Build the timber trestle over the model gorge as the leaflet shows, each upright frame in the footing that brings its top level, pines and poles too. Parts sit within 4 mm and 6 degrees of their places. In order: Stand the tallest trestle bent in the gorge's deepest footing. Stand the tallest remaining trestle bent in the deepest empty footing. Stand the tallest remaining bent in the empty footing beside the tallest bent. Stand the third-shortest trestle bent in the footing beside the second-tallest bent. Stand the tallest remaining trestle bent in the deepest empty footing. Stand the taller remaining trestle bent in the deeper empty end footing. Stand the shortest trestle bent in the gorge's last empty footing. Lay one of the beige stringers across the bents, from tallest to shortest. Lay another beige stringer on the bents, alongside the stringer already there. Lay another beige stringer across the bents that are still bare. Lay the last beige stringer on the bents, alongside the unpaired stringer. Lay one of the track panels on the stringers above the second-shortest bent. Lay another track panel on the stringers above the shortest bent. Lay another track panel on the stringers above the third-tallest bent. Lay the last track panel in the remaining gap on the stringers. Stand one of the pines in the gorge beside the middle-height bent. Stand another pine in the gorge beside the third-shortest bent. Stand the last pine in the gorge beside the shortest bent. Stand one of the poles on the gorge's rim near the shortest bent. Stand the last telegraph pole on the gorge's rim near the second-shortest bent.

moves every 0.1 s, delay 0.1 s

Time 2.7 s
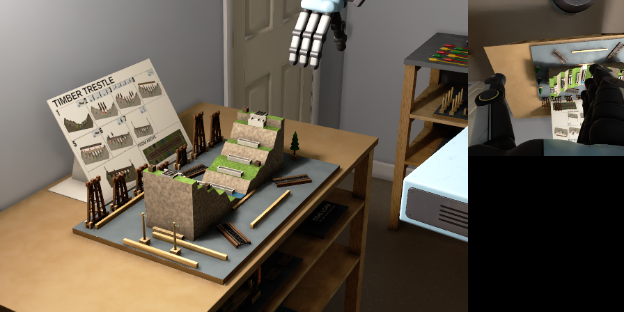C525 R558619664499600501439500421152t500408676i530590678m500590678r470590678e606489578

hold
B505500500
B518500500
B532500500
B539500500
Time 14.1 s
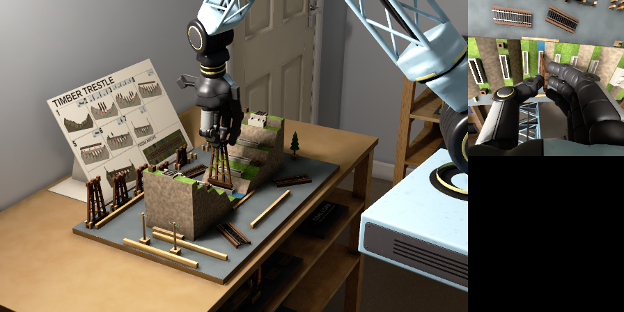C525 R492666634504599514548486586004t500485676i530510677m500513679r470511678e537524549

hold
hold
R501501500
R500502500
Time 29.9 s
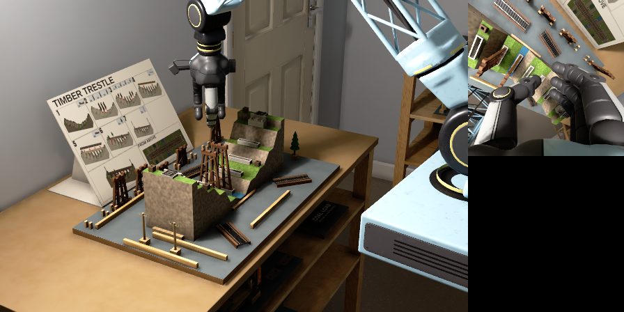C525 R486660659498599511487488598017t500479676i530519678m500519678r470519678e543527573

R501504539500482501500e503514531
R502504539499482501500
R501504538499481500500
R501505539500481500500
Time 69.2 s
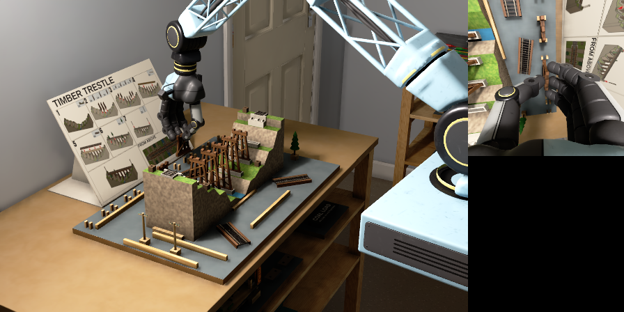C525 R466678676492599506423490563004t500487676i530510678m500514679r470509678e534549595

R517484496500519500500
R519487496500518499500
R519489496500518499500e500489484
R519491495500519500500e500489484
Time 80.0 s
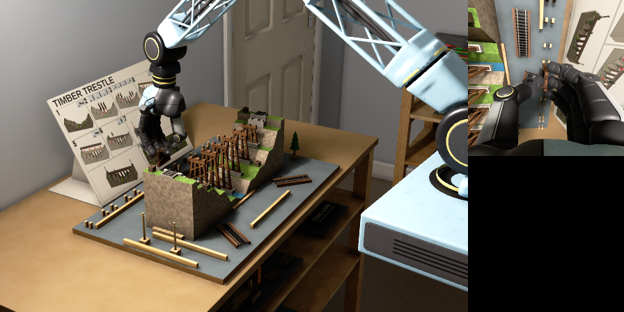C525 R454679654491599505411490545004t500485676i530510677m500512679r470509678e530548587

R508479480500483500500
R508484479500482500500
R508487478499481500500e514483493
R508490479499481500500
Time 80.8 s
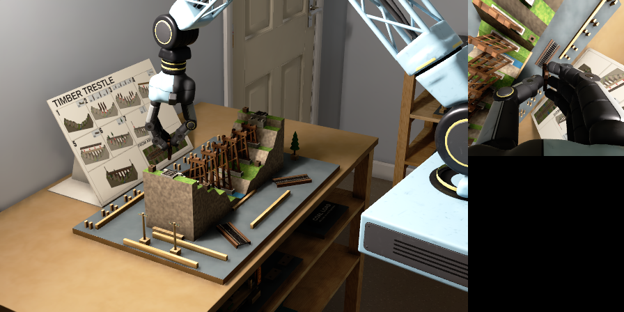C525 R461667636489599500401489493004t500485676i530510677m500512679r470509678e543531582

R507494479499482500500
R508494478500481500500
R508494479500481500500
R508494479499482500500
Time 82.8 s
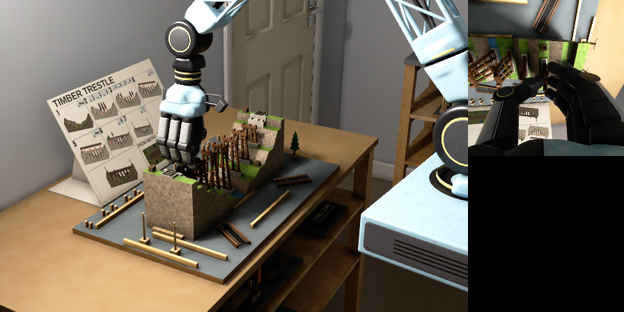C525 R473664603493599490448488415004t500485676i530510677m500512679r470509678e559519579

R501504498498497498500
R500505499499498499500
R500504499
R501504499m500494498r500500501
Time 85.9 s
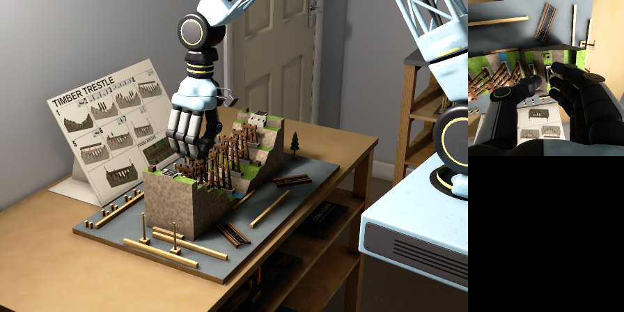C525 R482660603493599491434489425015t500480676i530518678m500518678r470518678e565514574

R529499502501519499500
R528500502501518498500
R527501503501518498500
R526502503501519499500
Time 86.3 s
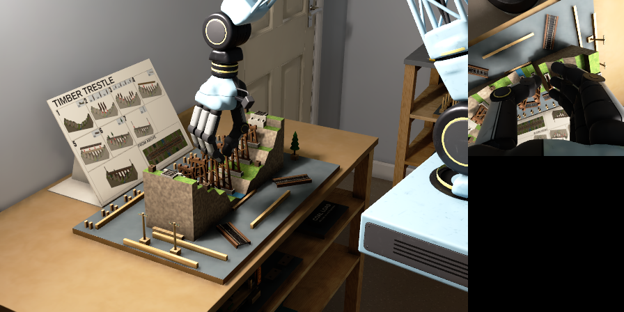C525 R495660604493600495416491447015t500480676i530518678m500518678r470518678e571509569

R526505503500519499500
R525507503500518498500
R523511503501518498500
R521514502501519498500
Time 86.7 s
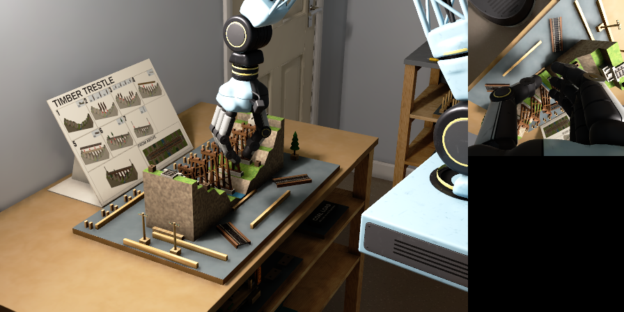C525 R506662606493600497404493472015t500480676i530518678m500518678r470518678e575507566

R519517501500519498500
R516520502500518498500
R514523502501518498500
R512524501500518498500
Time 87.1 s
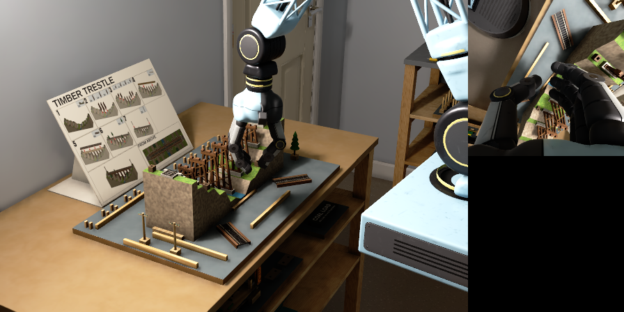C525 R514670607495600499400495501015t500480676i530518678m500518678r470518678e572508566

R510526501500519499500
R507529501500519499500e475513505
R505530500500518498500e472515505
R503531500500517498500
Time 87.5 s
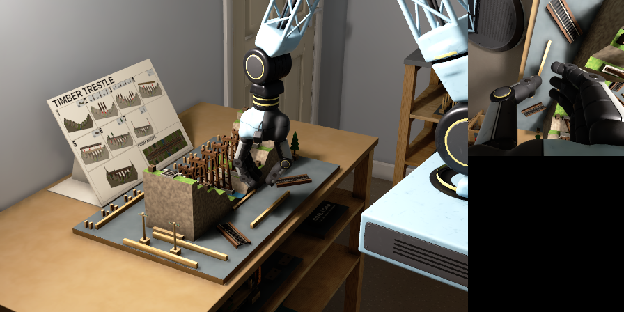C525 R519681608497600500404497529015t500480676i530518678m500518678r470518678e564513568

R503529501500515499500
R502525500500510500500
R501517499501506500500
hold
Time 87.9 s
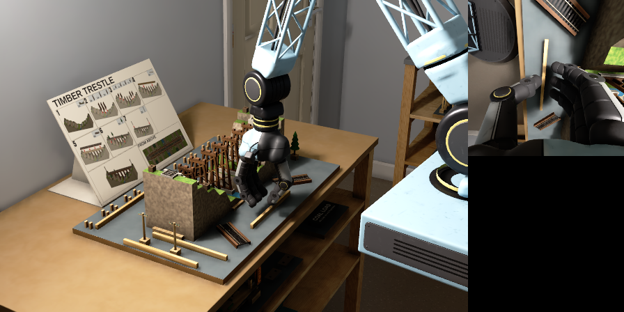C525 R520694608499600500413499549015t500480676i530518678m500518678r470518678e554520573

R500501500500500500500
hold
hold
R501506500t500501500i500499500m500499500r500499500
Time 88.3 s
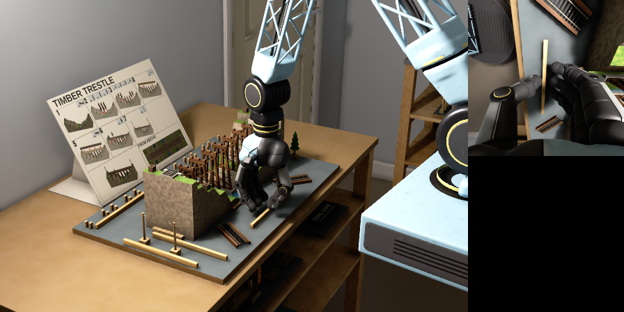C525 R520696608499600500414499551015t500480676i530518678m500518678r470518678e552521574

R503511499
R502513500
R501510500
R500505500
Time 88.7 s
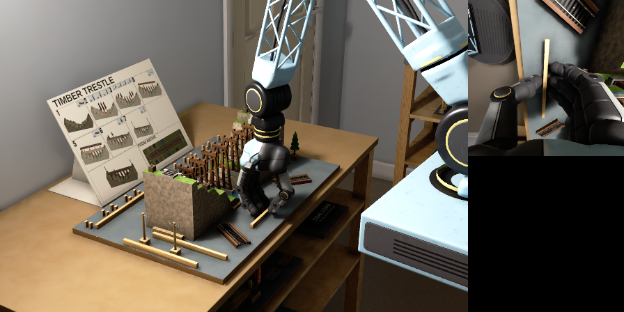C525 R521700608499600500414500551013t500481676i530517678m500517678r470517678e550523576

hold
hold
R499501500
R499500500
hold
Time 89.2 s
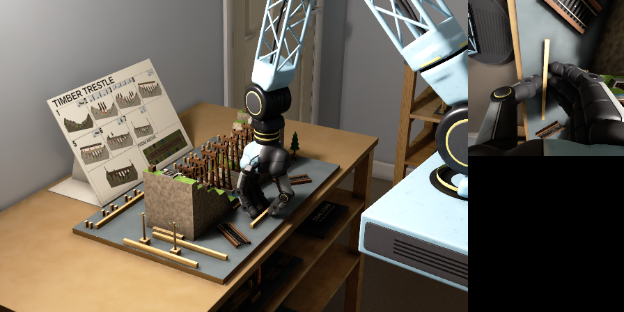C525 R520701608499600500414499551013t500481676i530517678m500517678r470517678e549524577

Rt500501500
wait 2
Rt500504500i500496500m500496500r500497500
Rt500506500i500495500m500494500r500496500
Ri500495500
Rt500506500i500494500m500494500r500496501
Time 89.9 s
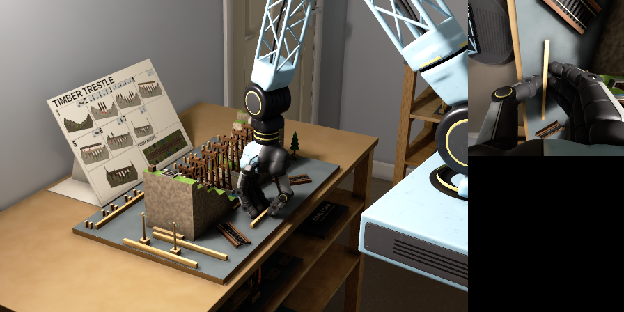C525 R520701608499600500414500551008t500482676i530514678m500514678r470515678e549524577

Rt500501499i500494499m500499499r500496500
R499501501i500499499r500495500
Rt500505498i500498499m500497499r500499499
Rt500509497i500498499m500495499r500499499
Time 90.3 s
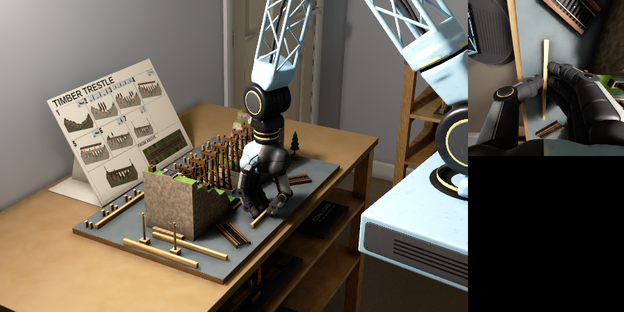C525 R520700608499600500414500551006t500483677i530511678m500512678r470512678e549524577

Rt500512496i500496499m500494499r500498499
Rr500496498
R500497500t500509497i500495498m500494498
R500490500
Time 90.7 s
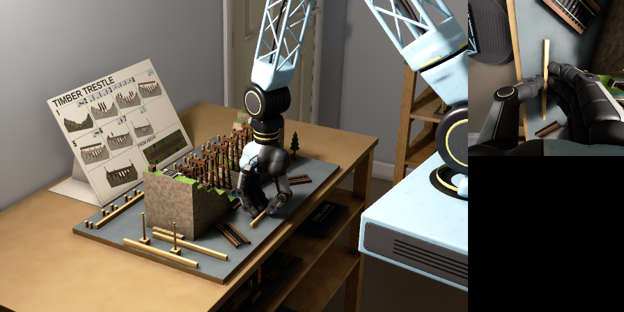C525 R520701608499600500414499551003t500485676i530511679m500511679r470512678e549524577

R500481500501500501500m500493497
R498473500502500503500
R493467499502500504500
R486462499503500504500
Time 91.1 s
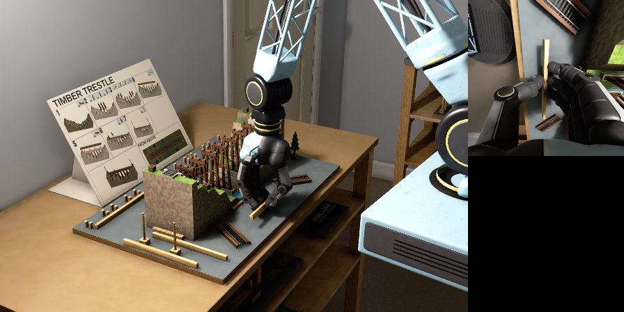C525 R520693608497600501414497551003t500485676i530511678m500511679r470512678e555519572

R478460499503500505500
R470460499504500507500
R464463499504500508500
R459467498505500508500
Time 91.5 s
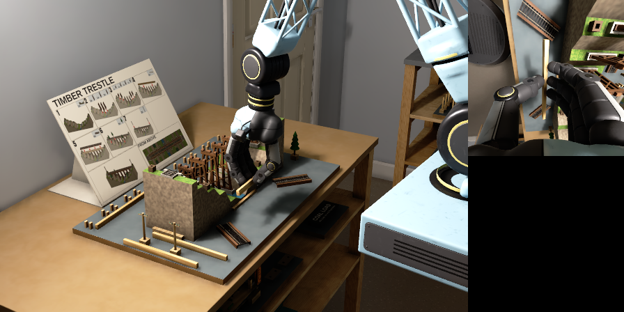C525 R510676607489599506414487550003t500485676i530511678m500511679r470512678e565510562

R457472498505500507500
R457474499504500507500
R461478499503500506500
R465483499503500505500
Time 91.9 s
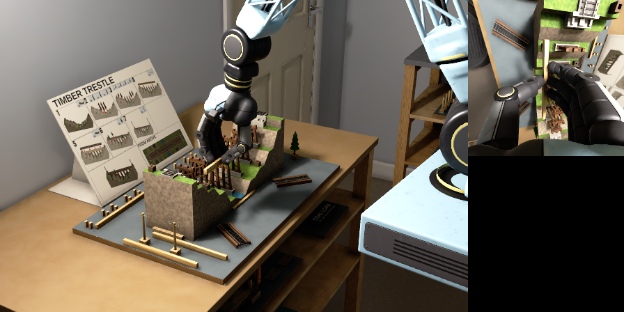C525 R492663607478597513416475549003t500485676i530511678m500511679r470512678e567507554

R472493498502500504500
R483505499502500503500
R493510500501500502500
R498505500
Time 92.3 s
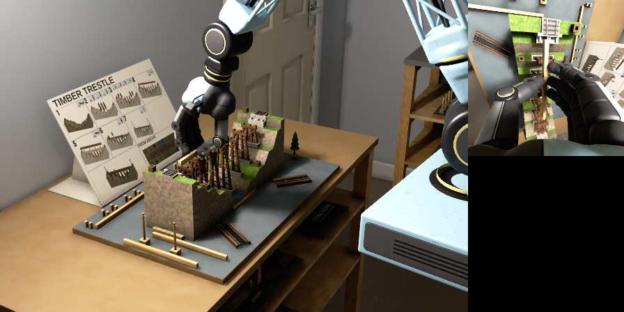C525 R480659606473595516418469548003t500485676i530511678m500511679r470512678e564508552

hold
R500500500
hold
R501501500501500502500
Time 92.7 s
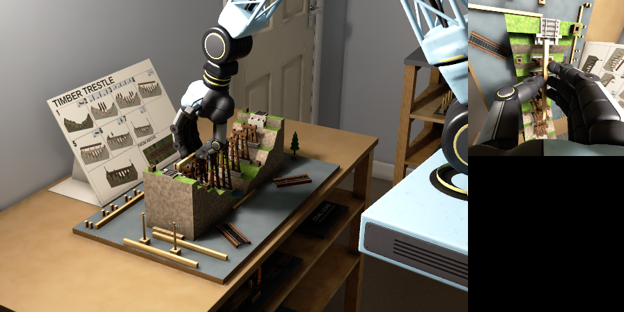C525 R479661606472595516418468548003t500485676i530511678m500511679r470512678e563509553

R502502499502501504500i500496499m500492497r500497499
R503503499502502504500
R501504500
R500504500
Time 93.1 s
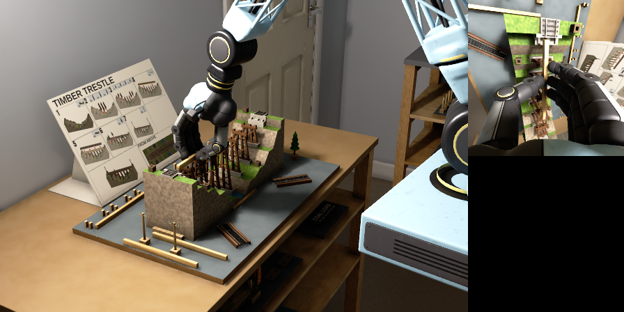C525 R480662606468593518421463548003t500485676i530511679m500511679r470512678e564509553

R501503500
hold
hold
hold
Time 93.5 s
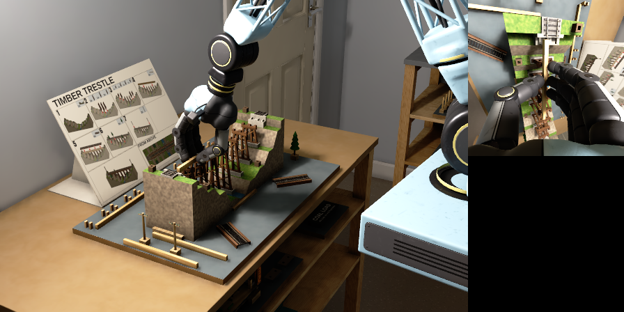C525 R480663606468593519421463549003t500485676i530511679m500511679r470512678e563509553

R500501500
R500502500
R499503500
R499504500
R500504499
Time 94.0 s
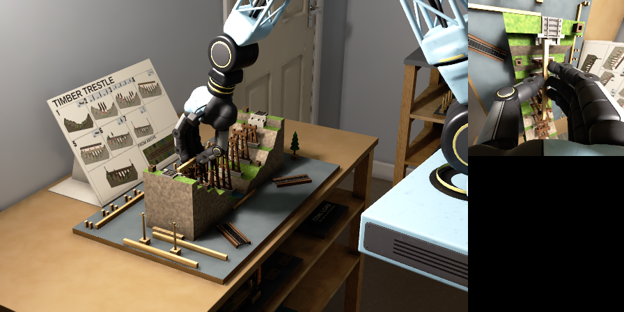C525 R480664606468593519421463549003t500485676i530511679m500511679r470512678e562509554

R500503499
hold
hold
hold
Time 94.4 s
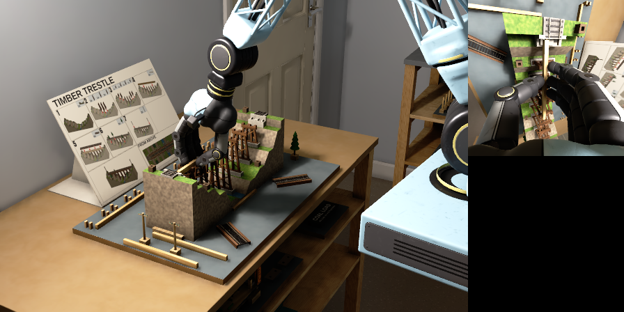C525 R480665606468593519421463549003t500485676i530511679m500511679r470512678e561510554

Rt500506498i500497499m500494497r500498499
Rt500502499i500499500m500498499r500499500
Rt500499500i500501500m500501500r500501500
hold
Rt500499500i500501500m500501500r500501500
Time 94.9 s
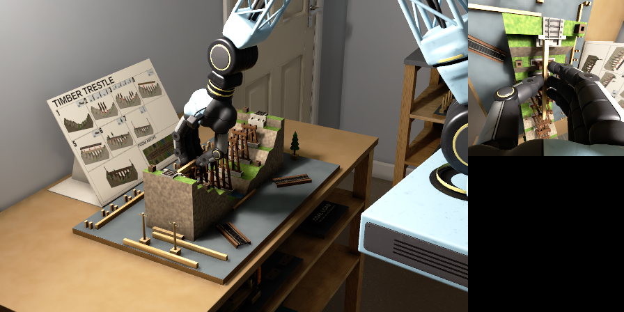C525 R480665606468593519421463549004t500484677i530511679m500512679r470512678e561510554

Ri500501500m500501500r500502500
Rt500497500i500503500m500503500r500503500
Rt500496500i500504500m500504500r500504500
Rt500497500i500505500m500505500r500502500
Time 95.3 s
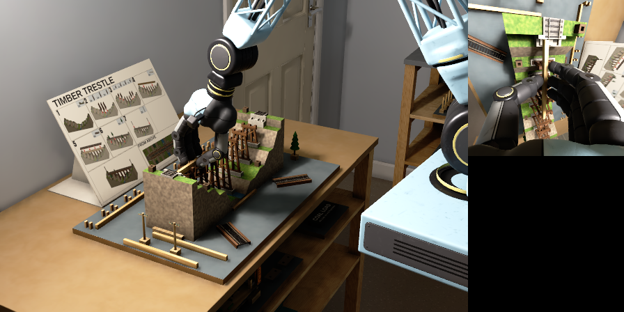C525 R480665606468593519421463549007t500483677i530513679m500513679r470514678e561510554

Rt500499499m500503499
Ri500501499
Rt500501499
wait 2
R500499500m500499500
R500493500
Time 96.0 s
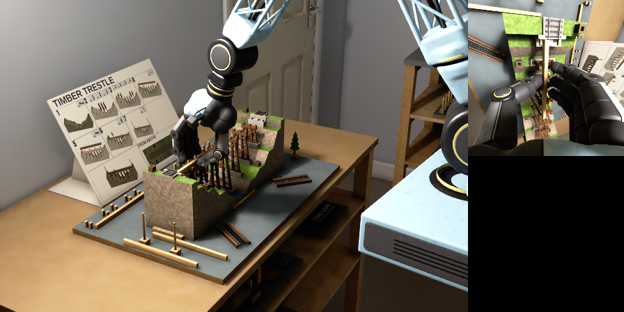C525 R480665606468593519421463549013t500481676i530516678m500517678r470516678e561510554

R499486499500499500500
R496481493499494499500
R492482487499489498500
R488487481499485497500
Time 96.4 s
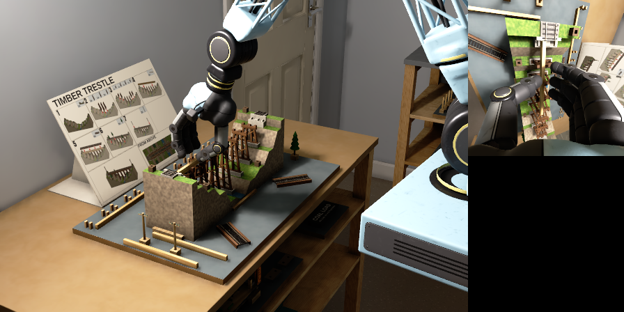C525 R479660604468593517419464546013t500481676i530516678m500517678r470516678e565508553

R484493476498483496500
R483497475498483496500
R484500477499483496500
R485500477499482496500e490505502
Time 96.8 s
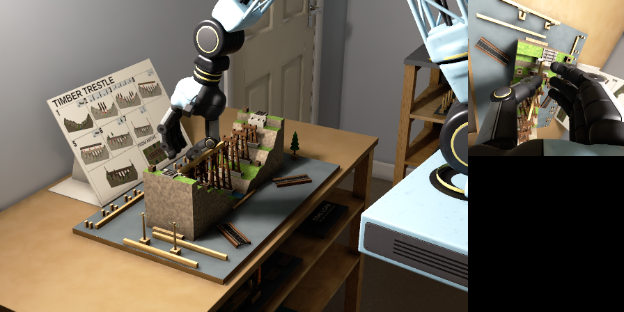C525 R473656595470595508409469526013t500481676i530516678m500516678r470516678e566508554

R484500477499482496500e490505502
R485501477499482496500
R486503479500483496500
R486505480500483496500
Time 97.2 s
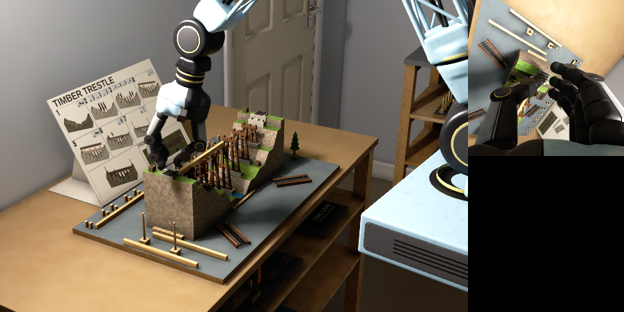C525 R466656584475597500403475500013t500481676i530516678m500516678r470516678e562510555

R486507479500483496500
R487511481500483496500
R488514483501482496500
R489517484501482496500
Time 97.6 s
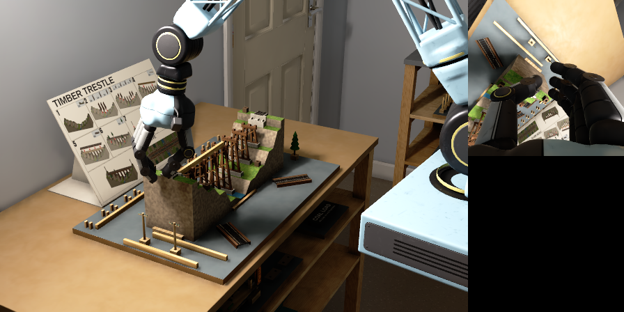C525 R460660575482598495405481475013t500481676i530516678m500516678r470516678e555514556

R491519486502483497500
R492522488502483497500
R493524490502483497500
R494526492502483497500
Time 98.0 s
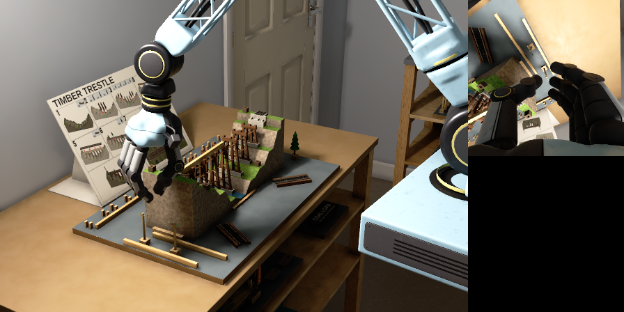C525 R456668569489599494414488450013t500481676i530516678m500516678r470516678e546520558

R496526493502483497500
R497528494503483497500
R497530496503483497500
R498531497503483498500
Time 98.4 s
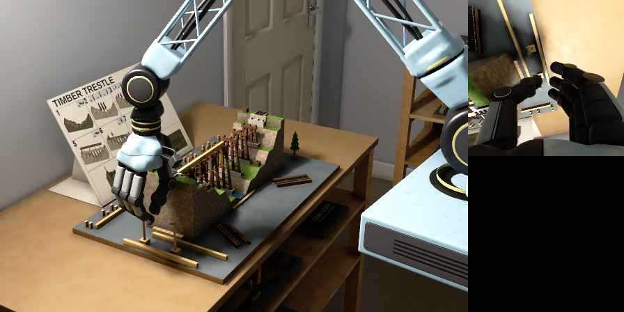C525 R454680566495600496430494429013t500481676i530516678m500516678r470516678e537527560

R499530499503485499500
R500526499503489499500
R500520499502493499500
R500511499
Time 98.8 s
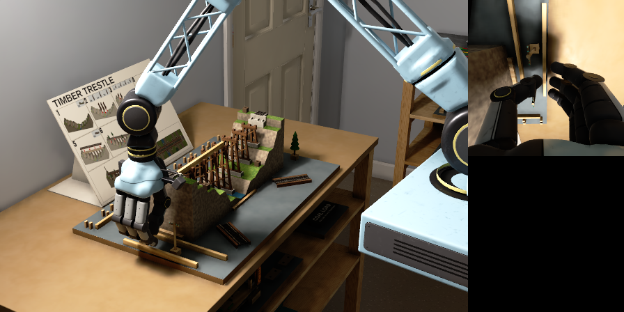C525 R454693565499600500447499415013t500481676i530516678m500516678r470516678e529535561

hold
hold
hold
hold
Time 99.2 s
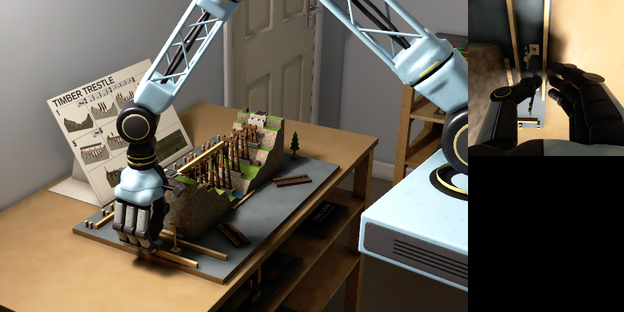C525 R454696565499600500449500414013t500481676i530516678m500516678r470516678e527537561

R502506501
R503512501
R502513500
R501510500
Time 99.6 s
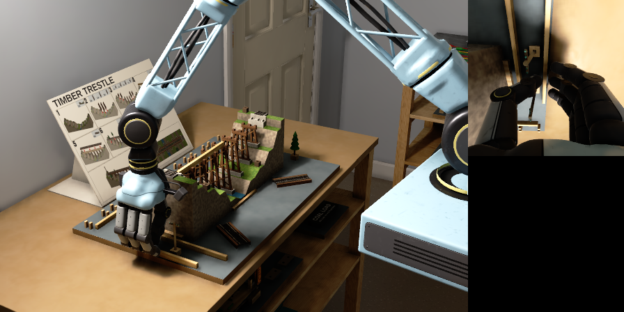C525 R454699565499600500449500414013t500481676i530516678m500516678r470516678e526538561

hold
R500501500
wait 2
R500501500
hold
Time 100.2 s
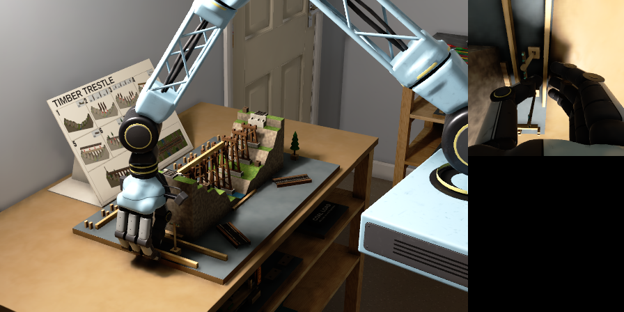C525 R454701565499600501449500414012t500481676i530516678m500516678r470516678e525540561

hold
R500501499
R499500499
hold
R500500499
Rt500501501
hold
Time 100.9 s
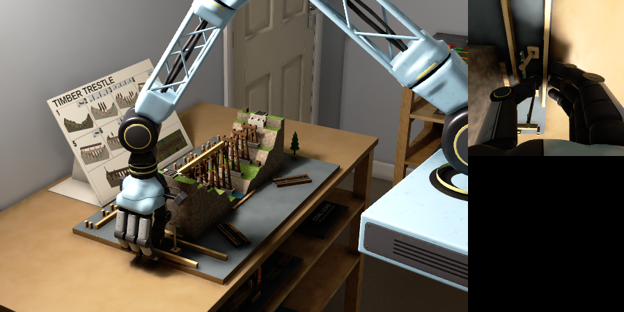C525 R454701565499600500449500414013t500481676i530516678m500516678r470516678e525540561

hold
hold
Rt500503499i500499500m500499500r500498500
R500501500t500507499i500495500m500496500r500495500
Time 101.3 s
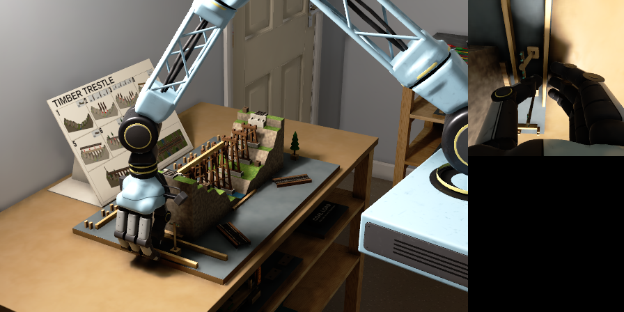C525 R454700565499600500449500414012t500481677i530516678m500516678r470516678e525540561

Rr500495500
Ri500495500m500496500r500495500
Rt500501500i500495500m500496500r500499500
Ri500501500m500495500
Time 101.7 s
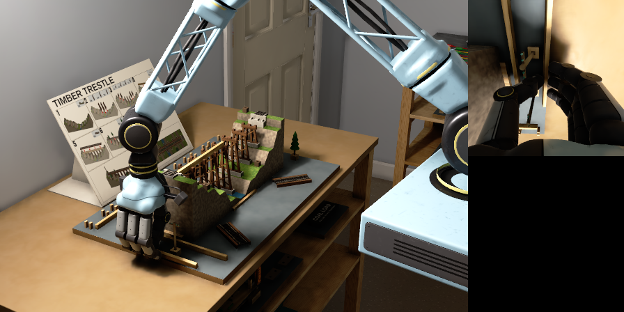C525 R454700565499600501449500414006t500484676i530513678m500513678r470513679e525540561

Rt500504499i500499500m500500499r500498499
Rt500507497i500498498m500499499r500496498
Rt500510496i500496498m500498498r500495498
hold
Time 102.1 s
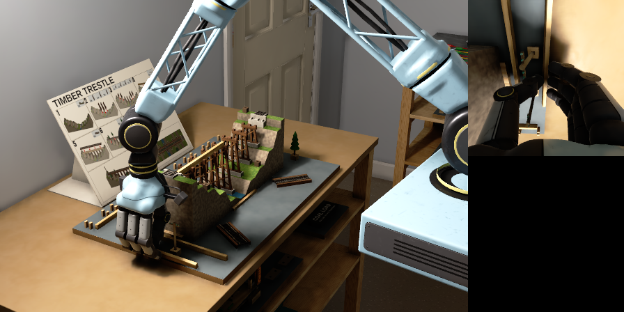C525 R454700565499600500449500414005t500484676i530512678m500512678r470512678e525540561

R500499500
R500493500t500508497
R500486500
R501477500m500497499
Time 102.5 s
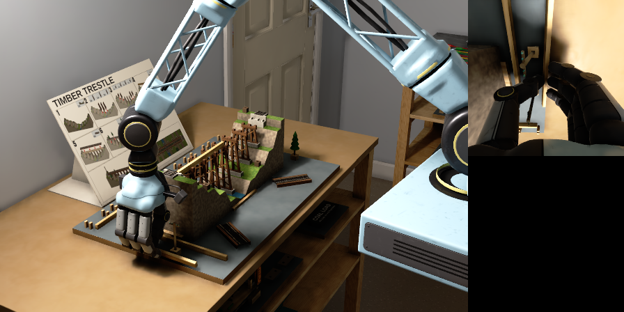C525 R454699565499600500449500414004t500485676i530512678m500512678r470512678e525539561

R501471501
R501464503e519480495
R502460504500498500500
R503461505498493501500
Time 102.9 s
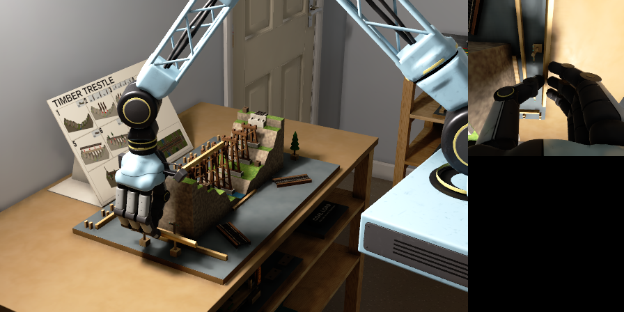C525 R455685565499600500449500414004t500485676i530512678m500512678r470512678e532532560

R503465508495489502500
R503471510494486502500
R504476510493484502500
R504480511492483502500
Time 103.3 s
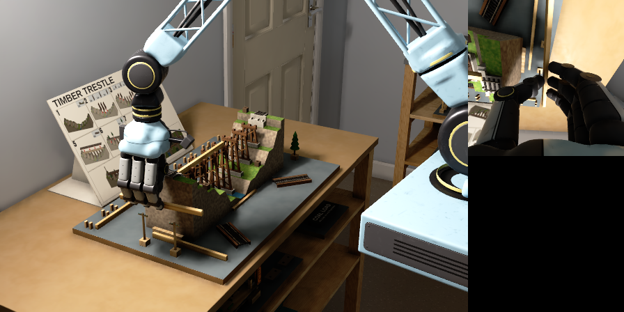C525 R456670568496600494466493406004t500485676i530512678m500512678r470512678e543524565

R505482514492483501500
R506483515492483501500
R505485514492483501500
R505488516492483500500
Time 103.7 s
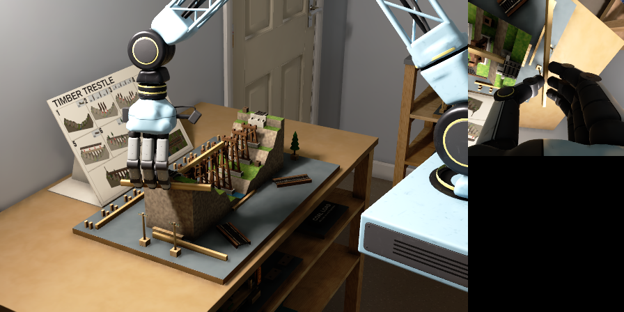C525 R458662574497598482491482402004t500485676i530512678m500512678r470512678e551524577

R506491517492483499500
R506492518493484499500
R507493518493484499500
R507495518493483498500
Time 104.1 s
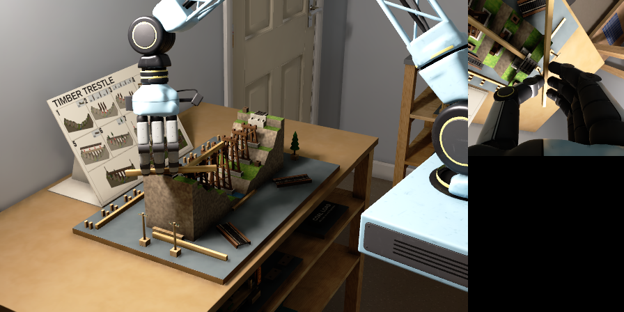C525 R461658581504596472515472405004t500485676i530512678m500512678r470512678e554527588

R506496518493483497500
R506498519493483497500
R507499519493484497500
R507499519493484496500
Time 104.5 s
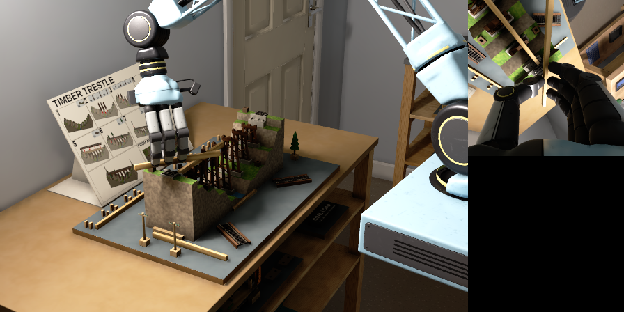C525 R464656589515592465538462416004t500485676i530512678m500512678r470512678e554534598

R506499519494483496500
R506499518494483496500
R507499519494483495500
R507499520495483494500
